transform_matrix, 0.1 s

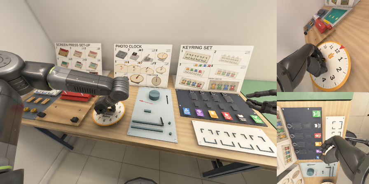R 498 -379 973, 56 67 -50, -32 -38 -87, 10, tips 15 35 124, 23 59 125, 6 59 125, -10 41 66, -22 39 60. L 444 242 843, 0 3 -100, -9 -100 -3, 5, tips 17 -32 107, 18 -61 108, 7 -43 74, -10 -40 66, -21 -39 60. Base. Head 10 32. Camera 173 14 1257, 72 15 -67, 17 -99 -3
right matrix: 0.769 -0.316 0.556 0.498 -0.640 -0.384 0.666 -0.379 0.003 -0.867 -0.498 0.973; gripper: 0.010; thumb: 0.015 0.035 0.124; index: 0.023 0.059 0.125; middle: 0.006 0.059 0.125; ring: -0.010 0.041 0.066; little: -0.022 0.039 0.060
left matrix: 0.996 -0.091 -0.001 0.444 -0.091 -0.995 0.029 0.242 -0.004 -0.029 -1.000 0.843; gripper: 0.005; thumb: 0.017 -0.032 0.107; index: 0.018 -0.061 0.108; middle: 0.007 -0.043 0.074; ring: -0.010 -0.040 0.066; little: -0.021 -0.039 0.060
base: 0.000 0.000 0.000
head: 0.173 0.559

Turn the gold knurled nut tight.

right matrix: 0.769 -0.316 0.556 0.498 -0.639 -0.384 0.666 -0.379 0.003 -0.867 -0.498 0.973; gripper: 0.009; ring: -0.010 0.040 0.066; little: -0.021 0.039 0.060
left matrix: 0.993 -0.117 -0.001 0.444 -0.117 -0.993 0.030 0.242 -0.005 -0.030 -1.000 0.842; gripper: 0.004; thumb: 0.017 -0.030 0.107; index: 0.018 -0.057 0.108; middle: 0.007 -0.044 0.074; little: -0.021 -0.039 0.059
head: 0.172 0.559
